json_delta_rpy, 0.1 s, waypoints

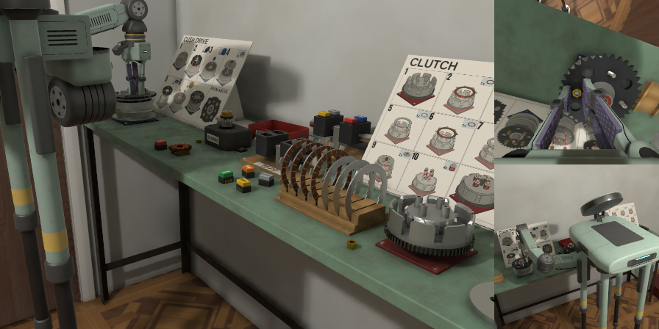R 530 398 110, -1 0 -100, -29 96 0, 20. Base. Camera -90 -1032 356, 57 76 -31, 81 -59 1

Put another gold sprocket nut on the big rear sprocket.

{"arm": {"position": {"x": 0.0, "y": 0.5, "z": 0.6}, "rotation": {"roll": 0.0, "pitch": -0.1, "yaw": 0.7}}, "base": {"forward": 0.0, "left": 0.3, "turn_left": 0.0}}
